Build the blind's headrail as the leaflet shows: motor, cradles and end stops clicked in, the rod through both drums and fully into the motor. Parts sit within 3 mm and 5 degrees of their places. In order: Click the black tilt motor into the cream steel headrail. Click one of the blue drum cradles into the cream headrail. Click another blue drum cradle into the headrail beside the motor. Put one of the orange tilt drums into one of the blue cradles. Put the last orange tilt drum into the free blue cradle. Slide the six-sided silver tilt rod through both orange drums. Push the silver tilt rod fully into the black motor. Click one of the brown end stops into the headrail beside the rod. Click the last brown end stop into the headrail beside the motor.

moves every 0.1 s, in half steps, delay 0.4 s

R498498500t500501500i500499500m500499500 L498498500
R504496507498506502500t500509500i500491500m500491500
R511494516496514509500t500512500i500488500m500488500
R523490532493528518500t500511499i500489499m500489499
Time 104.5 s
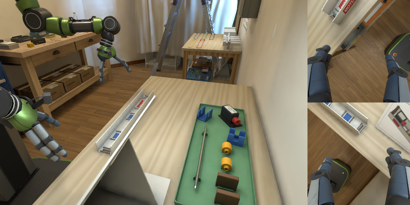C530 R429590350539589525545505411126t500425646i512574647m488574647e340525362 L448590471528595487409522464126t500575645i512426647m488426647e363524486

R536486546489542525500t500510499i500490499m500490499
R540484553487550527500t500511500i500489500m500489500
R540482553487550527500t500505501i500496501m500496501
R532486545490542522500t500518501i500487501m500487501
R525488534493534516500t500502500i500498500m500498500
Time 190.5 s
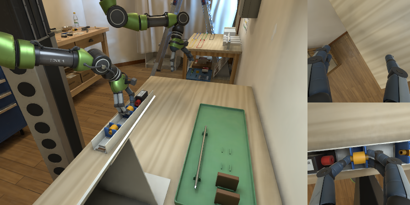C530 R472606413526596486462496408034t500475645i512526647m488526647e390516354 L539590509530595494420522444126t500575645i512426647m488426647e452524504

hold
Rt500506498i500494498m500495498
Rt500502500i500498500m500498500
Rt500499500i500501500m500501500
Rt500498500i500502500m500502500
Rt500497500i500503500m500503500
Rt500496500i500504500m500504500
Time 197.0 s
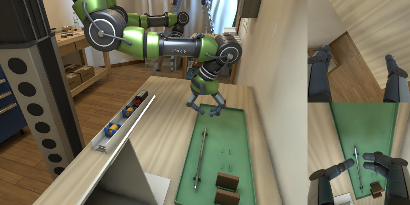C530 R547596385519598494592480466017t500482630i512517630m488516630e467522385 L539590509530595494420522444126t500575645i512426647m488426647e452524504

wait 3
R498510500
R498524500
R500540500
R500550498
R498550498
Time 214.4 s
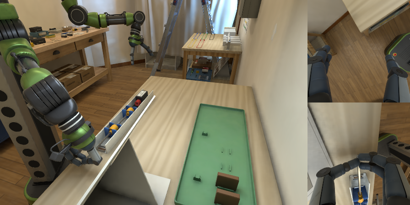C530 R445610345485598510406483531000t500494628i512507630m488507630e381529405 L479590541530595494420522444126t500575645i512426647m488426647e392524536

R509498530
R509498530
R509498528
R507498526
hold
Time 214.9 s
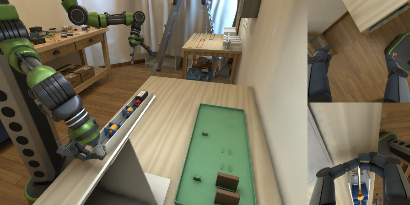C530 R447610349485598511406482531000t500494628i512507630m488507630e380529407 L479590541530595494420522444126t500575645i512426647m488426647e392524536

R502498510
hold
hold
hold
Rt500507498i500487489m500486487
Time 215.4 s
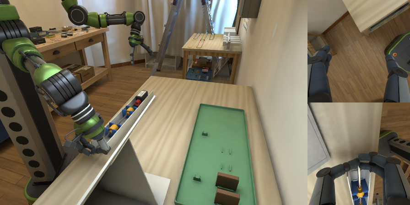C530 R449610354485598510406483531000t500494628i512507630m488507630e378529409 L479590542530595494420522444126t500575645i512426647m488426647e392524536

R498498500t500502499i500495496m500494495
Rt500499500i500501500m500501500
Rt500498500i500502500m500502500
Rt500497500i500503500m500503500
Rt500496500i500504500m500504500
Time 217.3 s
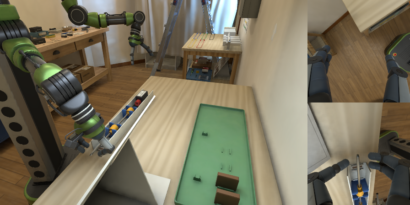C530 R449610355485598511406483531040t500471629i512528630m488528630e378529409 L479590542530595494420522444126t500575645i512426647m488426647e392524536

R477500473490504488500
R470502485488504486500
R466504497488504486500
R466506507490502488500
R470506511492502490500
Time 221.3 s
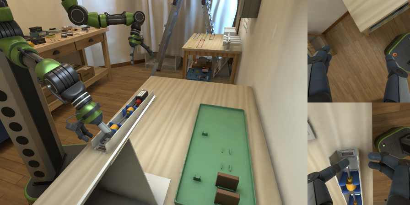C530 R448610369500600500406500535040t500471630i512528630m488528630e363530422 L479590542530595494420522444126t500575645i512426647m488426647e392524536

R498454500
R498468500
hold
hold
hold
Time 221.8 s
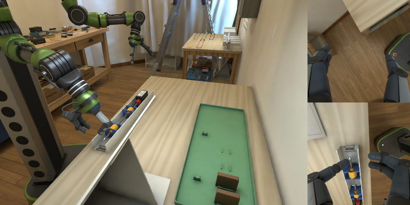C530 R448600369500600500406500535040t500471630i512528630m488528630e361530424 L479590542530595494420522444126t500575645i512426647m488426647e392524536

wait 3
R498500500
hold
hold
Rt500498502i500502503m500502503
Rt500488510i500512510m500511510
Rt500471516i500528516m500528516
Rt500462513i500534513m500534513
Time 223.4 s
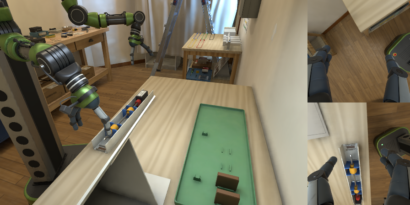C530 R448596368500600500406500535114t500433646i512564647m488564647e361530424 L479590542530595494420522444126t500575645i512426647m488426647e392524536

R496492498494476506500t500512500i500487500m500487500
R494486498488458510500t500511500i500488500m500489500
R490480498484446512500t500511500i500489500m500489500
R488478498482434514500t500511500i500488500m500489500
R488476498482428516500t500511500i500488500m500489500
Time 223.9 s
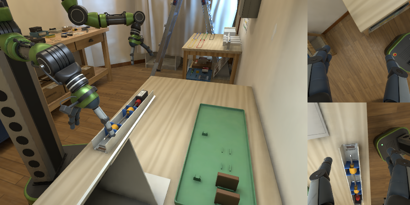C530 R448596368500600500406500534126t500427646i512571647m488571647e361530424 L479590542530595494420522444126t500575645i512426647m488426647e392524536

R488476496482426516500t500511500i500488500m500489500
R488474496482424514500t500511500i500488500m500489500
R486476496482424514500t500511500i500488500m500488500
R484476496482424514500t500511500i500488500m500488500
R484476496482424514500t500511500i500488500m500488500
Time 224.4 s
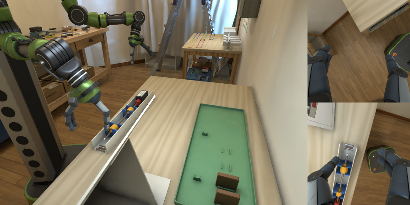C530 R446592368493599487400493496088t500446646i512551647m488552647e361530424 L479590542530595494420522444126t500575645i512426647m488426647e392524536

R484476496482424512500t500512500i500488500m500488500
R484476496480424511500t500512500i500488500m500488500
R484476494480424511500t500513500i500495500m500489500
R484476494480424513500t500506500i500495500m500494500
R484476494480424513500i500499500m500499500
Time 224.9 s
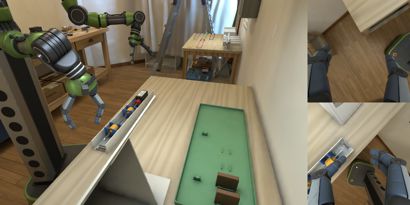C530 R443587366495595470418479446054t500463646i512533647m488535647e361530424 L479590542530595494420522444126t500575645i512426647m488426647e392524536

R484476494480424513500t500506498i500493499m500495499
R484476494480426513500t500502500i500498500m500498500
R484476494480426513500t500506498i500497499m500496499
R482476494480426513500t500499500i500501500m500501500
R482474492478424513500m500501500
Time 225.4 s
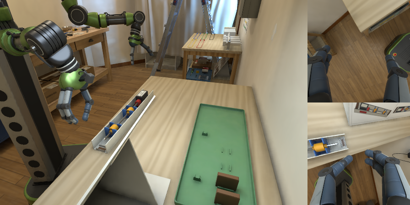C530 R441582365508590457461463416029t500476646i512522647m488522647e359530425 L479590542530595494420522444126t500575645i512426647m488426647e392524536

R484474492478424513500t500498501
R484472492478426513500
R484472494478426515500
R484470494478426515500
R484470494476426517500
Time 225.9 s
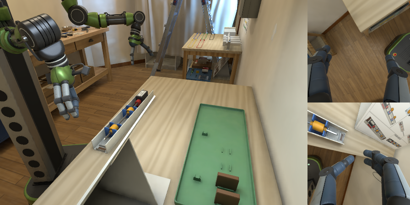C530 R438577363526584453513448415023t500480645i512520646m488520646e357530427 L479590542530595494420522444126t500575645i512426647m488426647e392524536

R484468494478426517500
R484466494478426519500
R484466494478426519500
R486464494477426521500
R484462494477426523500
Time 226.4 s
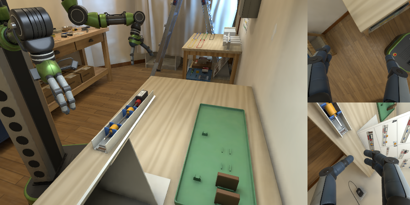C530 R435571362542580458558440445024t500479646i512520646m488520646e355529429 L479590542530595494420522444126t500575645i512426647m488426647e392524536

R484460494477428523500
R484460494479428523500
R484460496479428525500
R484458496477428527500
R484458496477428527500
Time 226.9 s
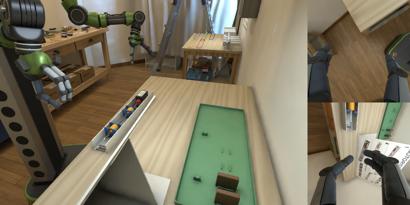C530 R433564360551581470584446494024t500479646i512520646m488520646e355529430 L479590542530595494420522444126t500575645i512426647m488426647e392524536

R484458496477428527500
R484458498477428525500
R484458498475430525500
R484458500473432525500
R486462500475438523500
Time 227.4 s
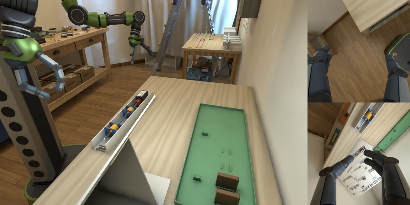C530 R430555360547587484581464546024t500479646i512520646m488520646e355529429 L479590542530595494420522444126t500575645i512426647m488426647e392524536

R486468500478446519500
R488476500484460516500
R490482500488472512500
R494488500492484506500
hold
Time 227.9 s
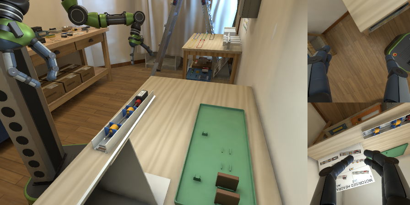C530 R427547359537592490552489585024t500479646i512520646m488520646e354529430 L479590542530595494420522444126t500575645i512426647m488426647e392524536

hold
R498500500
hold
hold
B502498500
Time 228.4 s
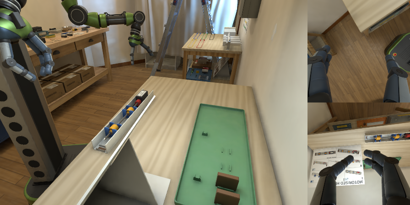C530 R425543359532594488533500594024t500479646i512520646m488520646e353529431 L479590542530595494420522444126t500575645i512426647m488426647e392524536

B509493500
B519486500
B528478499
B536471499
B543466500
B548463500
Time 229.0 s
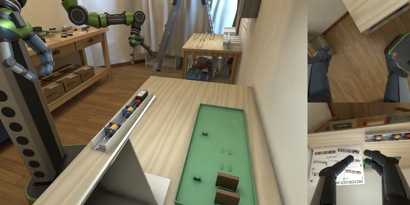C530 R426543359532594488533501594024t500479646i512520646m488520646e354529430 L480590541530595493420522444126t500575645i512426647m488426647e394524535

B550461499
B550461499
B548462499
B544465499
B539469499
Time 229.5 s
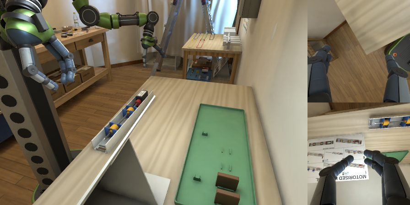C530 R448544343532594488534500594024t500479646i512520646m488520646e376529416 L502590526530595493420522444126t500575645i512426647m488426647e415524521

B532474500
B524481500
B514489500
hold
hold
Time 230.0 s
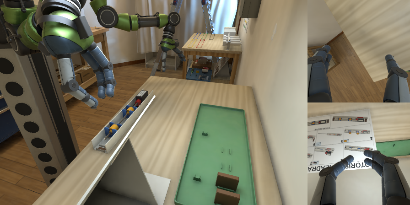C530 R475544325532594488534500594024t500479646i512520646m488520646e402529398 L529590507530595494420521445126t500575645i512426647m488426647e442524503

hold
hold
hold
hold
hold
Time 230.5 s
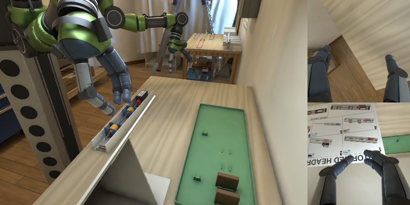C530 R482544321532594488534500594024t500479646i512520646m488520646e409528393 L536590503530595493420522445126t500575645i512426647m488426647e449524498

hold
hold
hold
hold
hold
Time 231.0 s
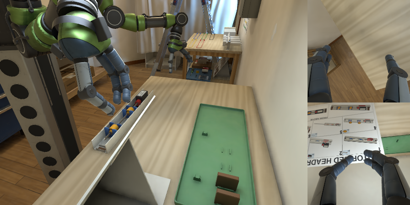C530 R482544321532594488534500594024t500479646i512520646m488520646e410529393 L536590503530595493420521445126t500575645i512426647m488426647e450524498

hold
R506496490502496492500
R516490482504492480500
R537480471505486464500
R561474463501480454500
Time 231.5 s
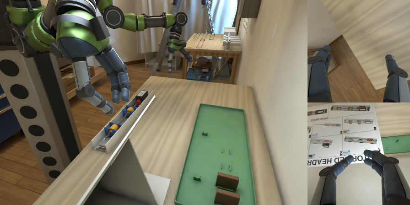C530 R482543321532594488534500594024t500479646i512520646m488520646e410529393 L536590503530595493420522445126t500575645i512426647m488426647e449524498

R591480466495478456500
R616496476491476466500
R632522491490478488500
R638544503490482508500
R636560511490486522500
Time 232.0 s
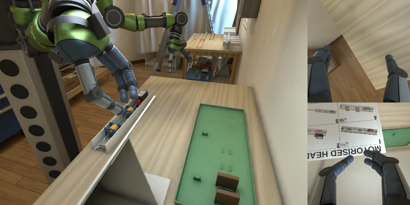C530 R488541317547588493527493596024t500479646i512520646m488520646e412529393 L536590503530595493420522445126t500575645i512426647m488426647e449524498

R632570519489490528500
R624580524491496528500
R613590530492502524500
R599602534496508516500
R583614538498512510500
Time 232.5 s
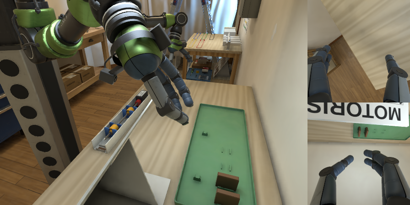C530 R514546315554584496512498599024t500479646i512520646m488520646e422531383 L536590503530595493420522445126t500575645i512426647m488426647e449524498

R565622539502520508500
R551624539506528506500
R535610531510530508500
R524592522510528506500
R512572512506518506500
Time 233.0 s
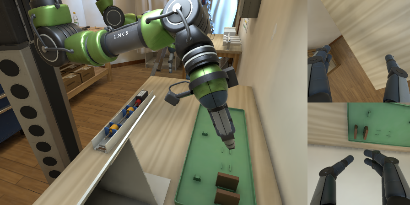C530 R538566320540591491513504599024t500479646i512520646m488520646e439529375 L536590503530595493420522445126t500575645i512426647m488426647e449524498

R502554506
R498532502
hold
hold
hold
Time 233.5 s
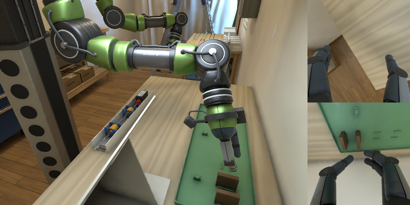C530 R546589326533594489531500595024t500479646i512520646m488520646e450527373 L536590503530595493420522445126t500575645i512426647m488426647e449524498

hold
R498508500500502498500
R498518500
R496530500
R498536500
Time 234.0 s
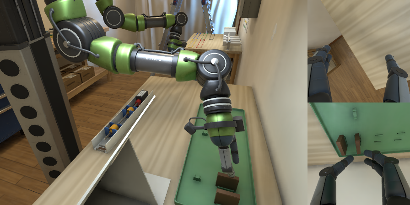C530 R546593326532594489532500595024t500479646i512520646m488520646e452526373 L536590503530595493420522445126t500575645i512426647m488426647e449524498

R496538500
R498534500
R496526500
R498520500
hold
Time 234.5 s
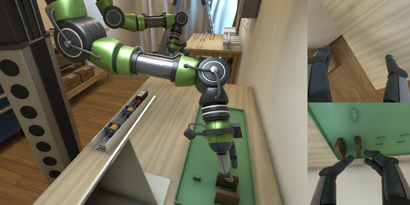C530 R546599326533594488533500594024t500479646i512520646m488520646e452526373 L536590503530595493420522445126t500575645i512426647m488426647e449524498

hold
hold
hold
Rt500505500i500496500m500495500
hold
